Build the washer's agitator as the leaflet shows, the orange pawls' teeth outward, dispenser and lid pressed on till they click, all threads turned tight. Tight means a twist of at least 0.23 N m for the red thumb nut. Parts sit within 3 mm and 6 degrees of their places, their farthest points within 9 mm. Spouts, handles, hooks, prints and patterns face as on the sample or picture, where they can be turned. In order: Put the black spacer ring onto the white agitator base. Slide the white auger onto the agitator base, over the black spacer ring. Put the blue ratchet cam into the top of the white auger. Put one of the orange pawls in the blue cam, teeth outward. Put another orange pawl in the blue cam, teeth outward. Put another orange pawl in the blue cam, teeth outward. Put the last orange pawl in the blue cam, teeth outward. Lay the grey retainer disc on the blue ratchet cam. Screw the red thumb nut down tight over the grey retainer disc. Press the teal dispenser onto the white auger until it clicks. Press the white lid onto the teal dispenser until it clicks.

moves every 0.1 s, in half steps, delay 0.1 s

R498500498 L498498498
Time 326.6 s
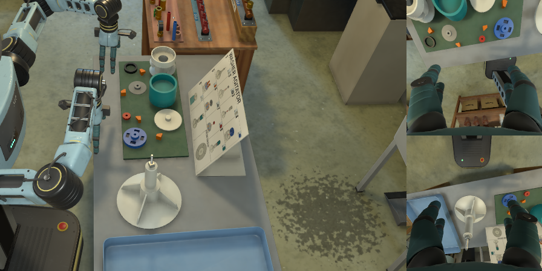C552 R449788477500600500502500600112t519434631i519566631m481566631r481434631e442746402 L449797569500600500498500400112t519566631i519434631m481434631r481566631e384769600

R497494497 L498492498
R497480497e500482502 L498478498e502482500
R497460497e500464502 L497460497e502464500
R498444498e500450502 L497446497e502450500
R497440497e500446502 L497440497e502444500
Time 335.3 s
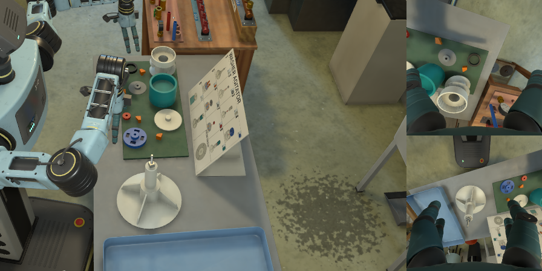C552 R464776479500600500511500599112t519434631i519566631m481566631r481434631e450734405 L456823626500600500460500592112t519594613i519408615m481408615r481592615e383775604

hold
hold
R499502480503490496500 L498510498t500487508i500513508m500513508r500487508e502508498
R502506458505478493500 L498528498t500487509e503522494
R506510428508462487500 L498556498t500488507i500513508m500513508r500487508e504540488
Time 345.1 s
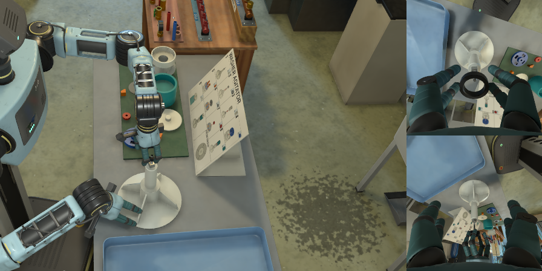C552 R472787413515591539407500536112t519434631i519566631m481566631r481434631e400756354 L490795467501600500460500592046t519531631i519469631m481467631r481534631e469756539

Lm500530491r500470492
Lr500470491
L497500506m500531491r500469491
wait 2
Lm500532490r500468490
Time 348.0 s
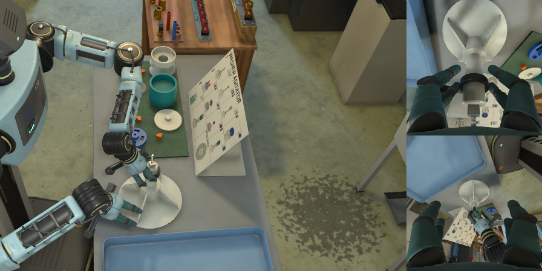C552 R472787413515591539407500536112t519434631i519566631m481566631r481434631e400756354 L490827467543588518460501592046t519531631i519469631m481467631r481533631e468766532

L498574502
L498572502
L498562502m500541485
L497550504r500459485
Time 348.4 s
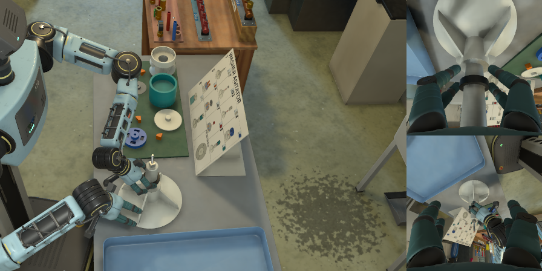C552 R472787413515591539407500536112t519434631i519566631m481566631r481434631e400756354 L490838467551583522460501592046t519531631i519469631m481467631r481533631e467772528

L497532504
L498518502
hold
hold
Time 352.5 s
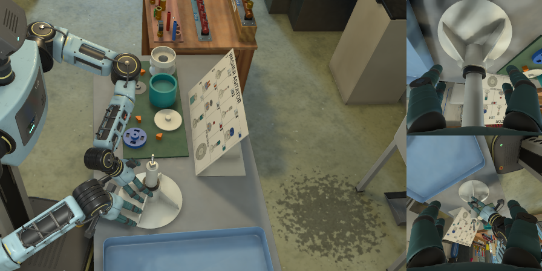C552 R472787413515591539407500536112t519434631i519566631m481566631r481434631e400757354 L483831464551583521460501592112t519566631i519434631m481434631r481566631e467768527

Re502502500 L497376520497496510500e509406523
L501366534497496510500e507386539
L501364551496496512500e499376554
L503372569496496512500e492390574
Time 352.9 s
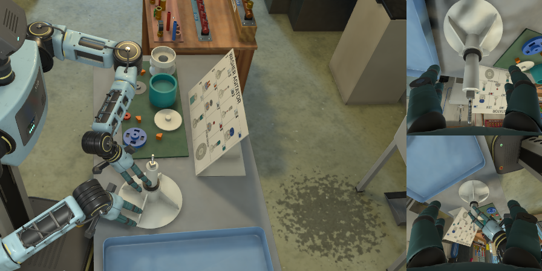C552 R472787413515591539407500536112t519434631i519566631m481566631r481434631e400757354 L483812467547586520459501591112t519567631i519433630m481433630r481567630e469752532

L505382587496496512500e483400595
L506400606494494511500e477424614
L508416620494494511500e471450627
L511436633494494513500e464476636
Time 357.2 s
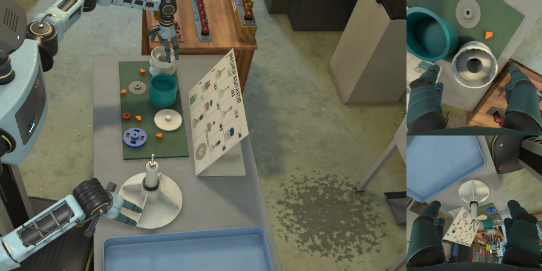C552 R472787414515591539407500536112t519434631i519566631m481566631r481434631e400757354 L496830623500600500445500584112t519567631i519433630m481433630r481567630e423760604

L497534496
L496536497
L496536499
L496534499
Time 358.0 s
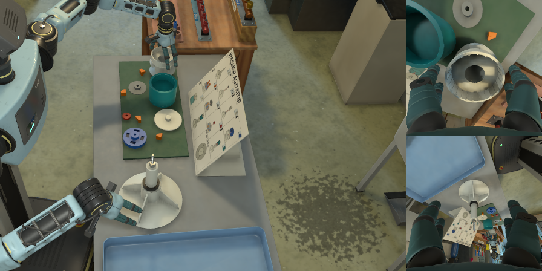C552 R472787414515591539407500536112t519434631i519566631m481566631r481434631e400757354 L495841623500600500444500583112t519567631i519433630m481433630r481567630e425762603

L498502500
Lt500493501i500506501m500505501r500495501
Lt500487501i500512501m500511501r500489501
Lt500488500i500513501m500514501r500487501
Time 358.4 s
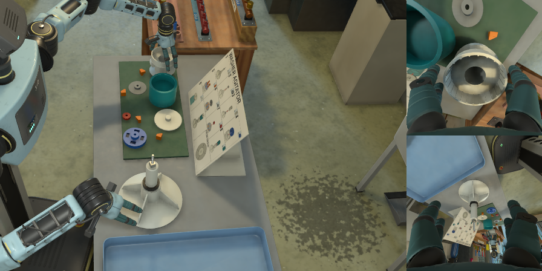C552 R472787414515591539407500536112t519434631i519566631m481566631r481434631e400757354 L495841623500600500444500583112t519563631i519435631m481435631r481565631e425761603

Lt500490499i500511500m500512500r500488500
Lt500504500i500510500m500511500r500489500
Lt500495501i500507501m500507501r500493501
Lt500480501i500527501m500527501r500472501
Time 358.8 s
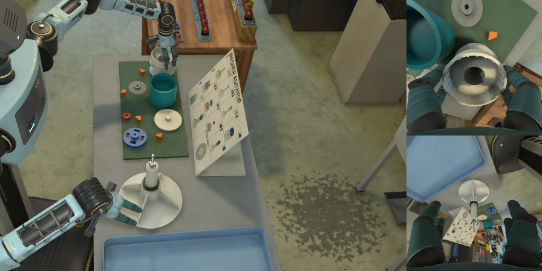C552 R472787414515591539407500536112t519434631i519566631m481566631r481434631e400757354 L495842623500600500444500583095t519557631i519447631m481447631r481555631e425761603

Lt500463498i500545496m500545496r500452496
Lt500462497i500552492m500552492r500445492
Li500553491m500553491
Lt499465497
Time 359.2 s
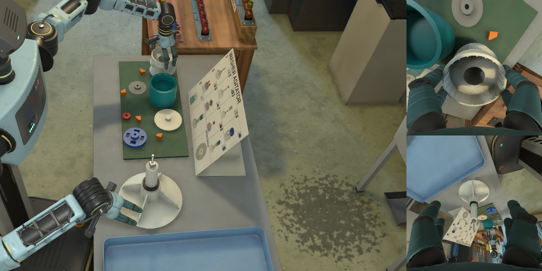C552 R472787414515591539407500536112t519434631i519566631m481566631r481434631e400757354 L495841623500600500444500583088t519552631i519448631m481448631r481552632e425761603

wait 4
L498496498
hold
hold
L498478498
L499458496500502500500
L499422494500510500500
L496392487500520500500
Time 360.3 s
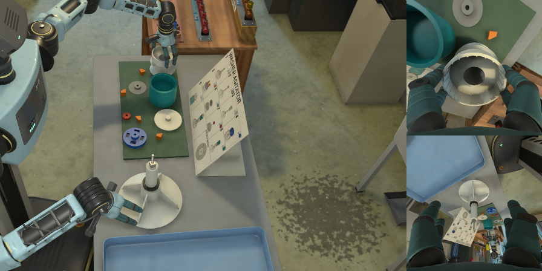C552 R473787414515591539407500536112t519434631i519566631m481566631r481434631e400757354 L496837623500600500445500584088t519552631i519448631m481448631r481552632e424760604

L495364479500530500500
L496352471500538500500
L497350459500540500500
L499352447500542500500
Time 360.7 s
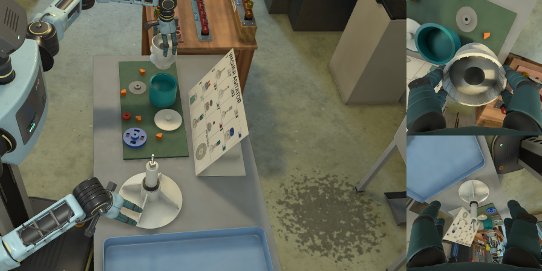C552 R472787414515591539407500536112t519434631i519566631m481566631r481434631e400757354 L495816619501600500462500592088t519552631i519448631m481448631r481552632e420758605

L497358433500542500500
L497364419500544500500
L496372407500544500500
L496380397500544502500
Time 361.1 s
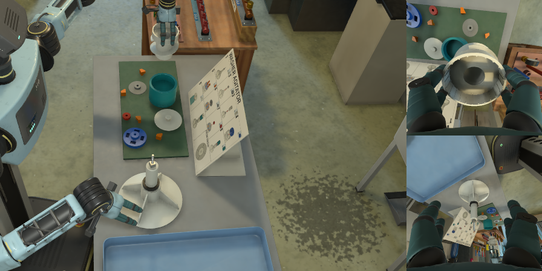C552 R472787414515591539407500536112t519434631i519566631m481566631r481434631e400757354 L496795608501600501484500599088t519552631i519447631m481448631r481552632e420755605

L495390386498542502500e532474486
L496400378498542502500e536470485
L497410372498542500500e537468483
L496418366500544500500
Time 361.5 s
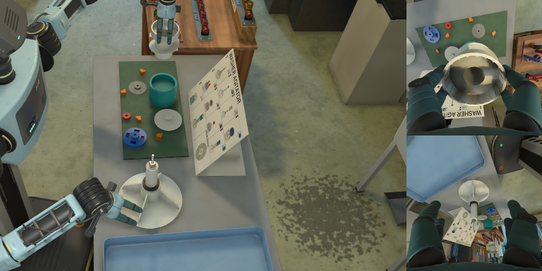C552 R472787414515591539407500536112t519434631i519566631m481566631r481434631e400757354 L496779590501600500507500600088t519552631i519447631m481448631r481552632e425751603

L496426362500544500500
L497432358500544500500
L495442354500542500500
L495448352498542500500
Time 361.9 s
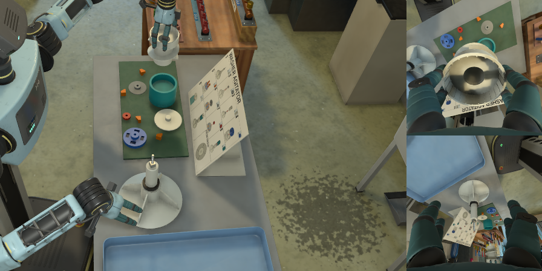C552 R472787414515591539407500536112t519434631i519566631m481566631r481434631e400757354 L496769568501600500530499595088t519551631i519447631m481448631r481552632e433746599

L496454350498544500500e563460450
L496460350498544502500e560446441
L496464348500544500500e559444435
L494470348500542500500e554440428
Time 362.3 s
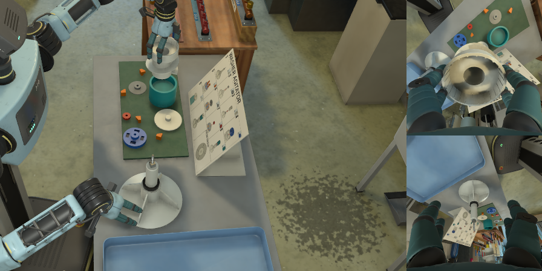C552 R472787414515591539407500536112t519434631i519566631m481566631r481434631e400757354 L496763545501600500552500585088t519552631i519447631m481448631r481552632e442739591

L494474346498542500500e555446421
L494480346498542500500e554452412
L496486346498542500500i501553491m501553491r501448492e557462405
L496490346498542500500e556470396
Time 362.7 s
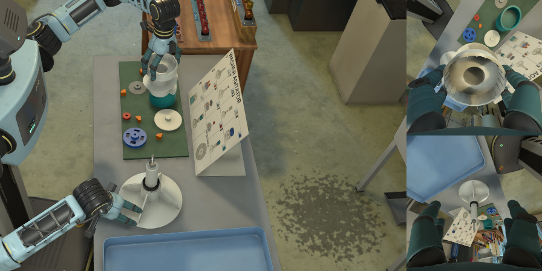C552 R472787413515591539407500536112t519434631i519566631m481566631r481434631e400757354 L495760521500600500570500571088t519552631i519447631m481448631r481552632e451731578

L496496346498544500500e553478392
L494502346498544500500e548484385
L494508348498544500500e540488382
L494512348498542500500e535494375
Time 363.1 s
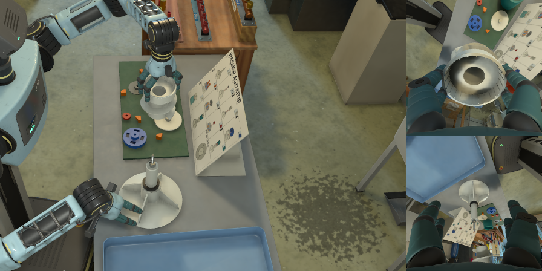C552 R472787413515591539407500536112t519434631i519566631m481566631r481434631e400757354 L496761496500600500585500552088t519552631i519447631m481448631r481552632e459728560

L495520354498542500500e529504375
L494528364498540500500i501553491m501553491r501448492e520508382
L494532390498534500500i501553491m501553491r501448492
L496534423498526500500i501553491m501553491r501448492
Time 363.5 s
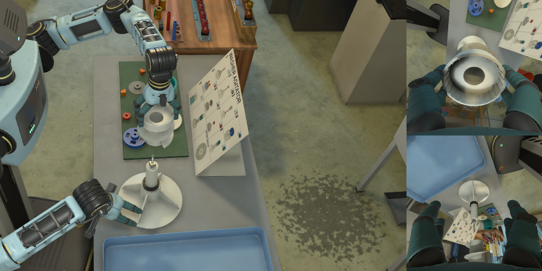C552 R472787413515591539407500536112t519434631i519566631m481566631r481434631e400757354 L495765474499600500595501533088t519551631i519447631m481448631r481552632e463729541

L496524457i501553491m501553491r501448492
Li501553491m501553491r501448492
Li501553491m501553491r501448492
Li501553491m501553491r501448492
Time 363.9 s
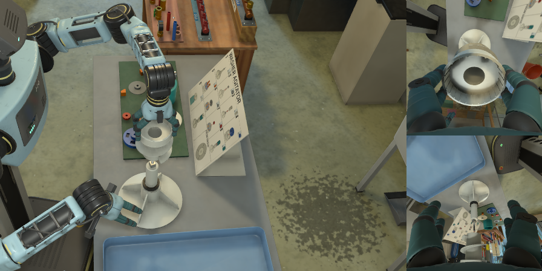C552 R472787413515591539407500536112t519434631i519566631m481566631r481434631e400757354 L495769469499600499596501526088t519551631i519447631m481448631r481552632e463730537

Li501553491m501553491r501448492
Li501553491m501553491r501448492
Li501553491m501553491r501448492
Li501553491m501553491r501449492
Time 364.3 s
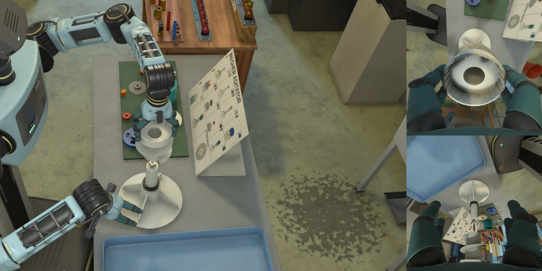C552 R472787413515591539407500536112t519434631i519566631m481566631r481434631e400757354 L495769468499600499596501526088t519551631i519447631m481448631r481552632e464730537

L497496508i501553491m501553491r501449492
Li502553491m501553491r502449492
Li502553491m502553491r502449492
Li502553491m502553491r502449492
L496494503i502553491m502553491r502449492
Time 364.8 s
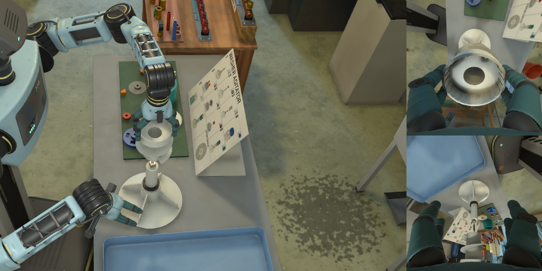C552 R472787413515591539407500536112t519434631i519566631m481566631r481434631e400757354 L495769469499600499596501526088t519552631i519448632m481448631r481552632e464730537

Li502554491m502553491r502449492
Li502554491m502553491r502449492
L496500503i502554491m502553491r502449492
L496516503i502554491m502553491r502449492
L496536503i502554491m502553491r502449492
L497556504498500498500i502554491m502553491r502449492
L496568503i502554491m502553491r502449492e510528513
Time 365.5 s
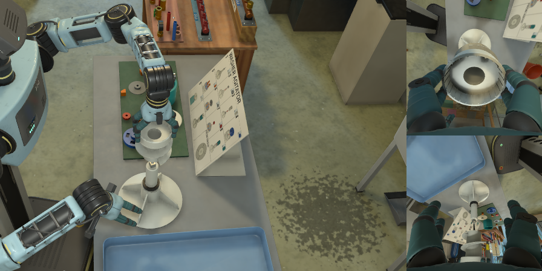C552 R472787413515591539407500536112t519434631i519566631m481566631r481434631e400757354 L495773469500600499596501526088t519552631i519448632m481448631r481552632e465733539

L496572503i502554491m502553491r502449492e510528513
L495564505i502554491m502553491r502449492e509526509
L496548503i502554491m502553491r502449492e507522505
L496532503i502554491m502553491r502449492e504514503
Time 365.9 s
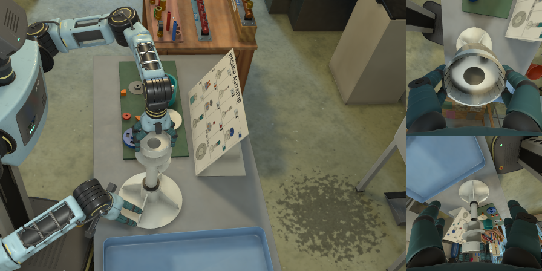C552 R472787413515591539407500536112t519434631i519566631m481566631r481434631e400757354 L495785469500600498596500526088t519552631i519448632m481448631r481552632e466737541

L496520503i502554491m502553491r502449492
L496516503i502554491m502553491r502449492
L497514504i502554491m502553491r502449492
L497518504i502554491m502553491r502449492
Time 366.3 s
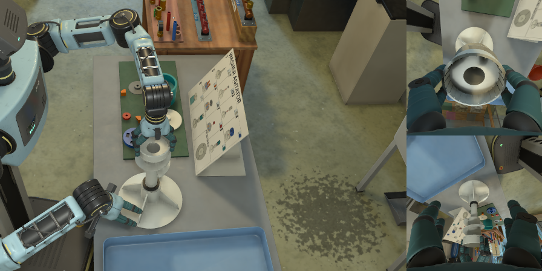C552 R472787413515591539407500536112t519434631i519566631m481566631r481434631e400757354 L495789469500600498596500526088t519552631i519448632m481448631r481552632e466739542

L497526504i502554491m502553491r502449492
L497540504i502554491m502553491r502449492
L498556502i502554491m502553491r502449492
L496570501i502554491m502554491r502449492e506528501
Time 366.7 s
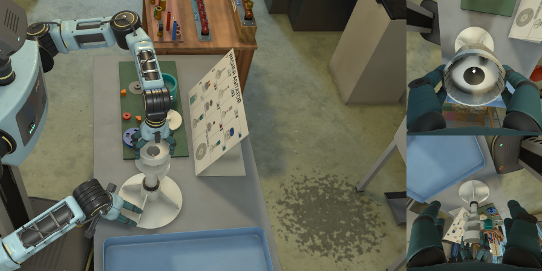C552 R472787413515591539407500536112t519434631i519566631m481566631r481434631e400757354 L495795469500600498596500526088t519552631i519448632m481448631r481552632e467742542

L496576503i502554491m502553491r502449492
L496568503i502554491m502554491r502449492
L497552504i502554491m502553491r502449492
L497536504i502554491m502553491r502449492
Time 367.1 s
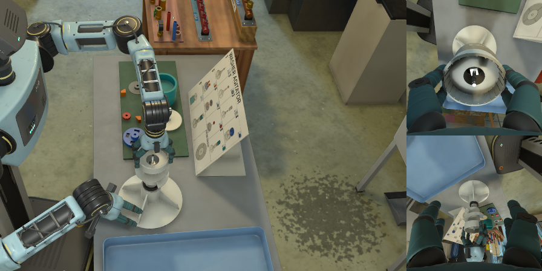C552 R472787413515591539407500536112t519434631i519566631m481566631r481434631e400757354 L495807469500600498596500526088t519552631i519448632m481448631r481552632e468747542

L497526504i502554491m502553491r502449492
L496520501i502554491m502553491r502449492
Li502554491m502554491r502449492
Li502554491m502554491r502449492
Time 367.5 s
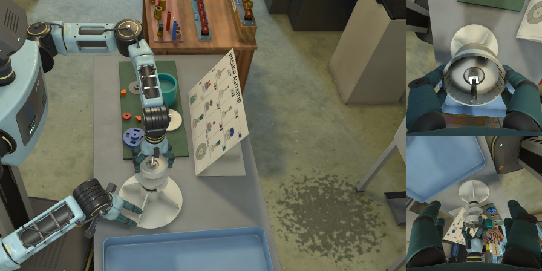C552 R472787413515591539407500536112t519434631i519566631m481566631r481434631e400757354 L495813469500600498596500526088t519552631i519448632m481448631r481552632e469749542

Li502554491m502554491r502449492
Li502554491m502554491r502449492
Li502554491m502554491r502449492
L497500504t499470499i502546495m502546495r502456495
Lt499488501i501520501m501520501r501481501
Lt500501500i500499500m500499500r500501500
Lt500503500i500497500m500497500r500503500
Lt500504500i500496500m500496500r500504500
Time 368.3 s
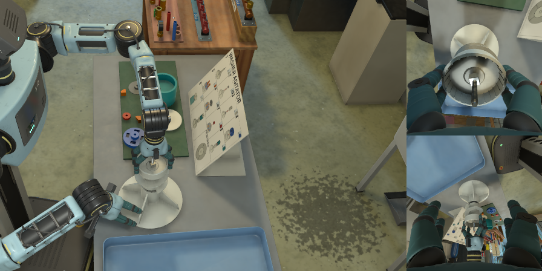C552 R472787413515591539407500536112t519434631i519566631m481566631r481434631e400757354 L495813469500600498596500526093t519554631i519445631m481445631r481555631e469749542

Lt500513500i500487499m500487499r500513499
Lt500515499i500485498m500485499r500515498
Lt500509499i500491499m500490499r500510499
Li500498500m500498500r500503500
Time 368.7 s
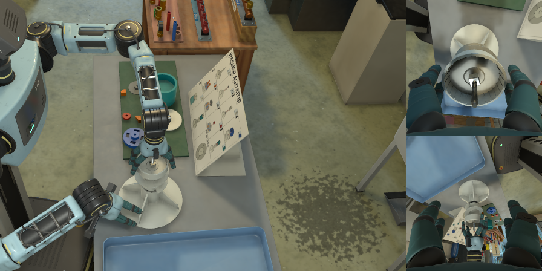C552 R472787413515591539407500536112t519434631i519566631m481566631r481434631e400757354 L495813469500600498596500526112t519569630i519432630m481431630r481568630e469749542

Lt499498500r500499500
L498496502
L498484502r500499500
L498468502
L497448508
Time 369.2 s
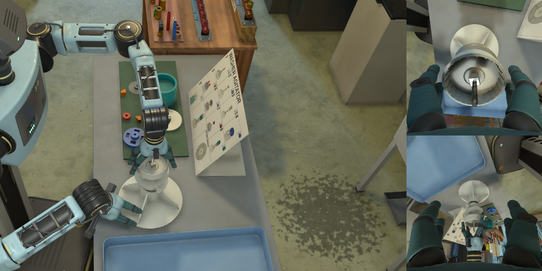C552 R472787413515591539407500536112t519434631i519566631m481566631r481434631e400757354 L495812469500600498596500526112t518567631i519433630m481433631r481567630e469749542

L494438517t500496501i500504501m500504500r500497501e494468513
L484448542t500487501i500513501m500513500r500489501
L477470570t500487500i500512500
L469504597t500489500i500511500m500511500r500488500
